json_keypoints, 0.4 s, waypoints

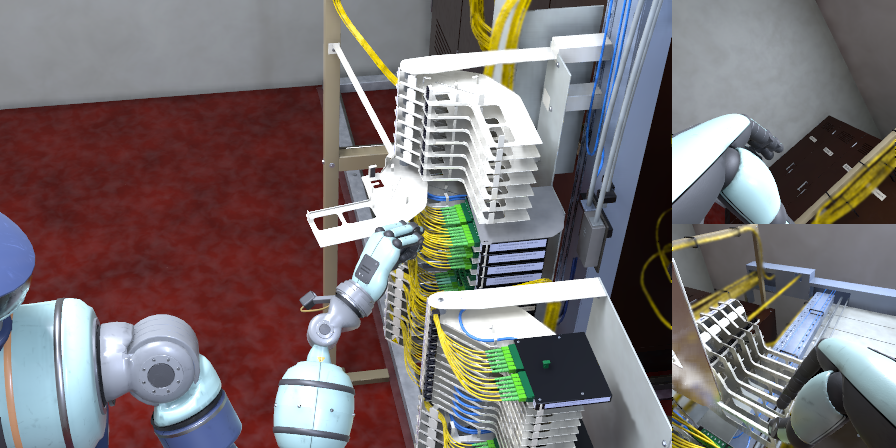R 327 -640 1111, 50 -84 -22, 19 -14 97, 4, tips 15 33 124, 16 61 125, 6 44 75, -10 40 66. L 514 113 1286, 21 -98 5, -96 -22 -20, 96, tips 15 12 123, 21 -106 124, 4 -106 125, -13 -107 122. Camera -992 -296 2306, 75 -12 -65, -15 -99 1
{"right": {"points": [267.6, -539.6, 1137.0, 324.9, -638.8, 1099.4, 329.5, -642.0, 1122.7], "thumb": [15.1, 33.2, 124.4], "index": [16.0, 60.5, 125.3], "middle": [6.1, 43.7, 74.6], "ring": [-10.2, 40.1, 66.2]}, "left": {"points": [488.2, 230.0, 1280.8, 458.2, 100.3, 1275.0, 569.1, 125.5, 1298.0], "thumb": [15.0, 12.0, 123.1], "index": [21.1, -105.6, 124.2], "middle": [4.0, -106.2, 125.3], "ring": [-12.6, -106.9, 121.5]}}

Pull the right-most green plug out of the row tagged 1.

{"right": {"points": [253.4, -550.9, 1108.7, 306.5, -645.4, 1055.8, 310.7, -652.6, 1078.5], "thumb": [15.3, 33.5, 124.8], "index": [15.9, 61.0, 125.4], "middle": [5.6, 43.5, 74.2]}, "left": {"points": [488.1, 230.0, 1280.9, 458.1, 100.2, 1275.1, 568.9, 125.4, 1298.1]}}
